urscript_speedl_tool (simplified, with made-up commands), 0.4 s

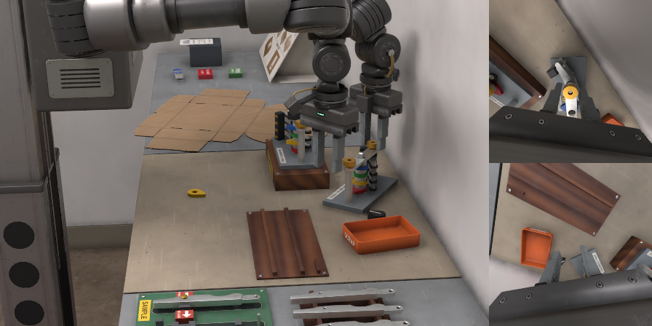R 154 594 1485, 0 100 0, -69 0 73, 36. L 271 620 1673, 0 100 0, 67 0 -75, 33. Base. Camera 730, -1 37 93, 100 2 0

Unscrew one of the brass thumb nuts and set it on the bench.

right: speedl(in_tool([0.000, 0.000, 0.000, 0.00, 0.00, 0.00]), a=5)
right: rq_move(172)
left: speedl(in_tool([0.000, 0.000, -0.002, 0.00, 0.00, -0.04]), a=5)
left: rq_move(209)
set_base([0.000, 0.000, 0.000])
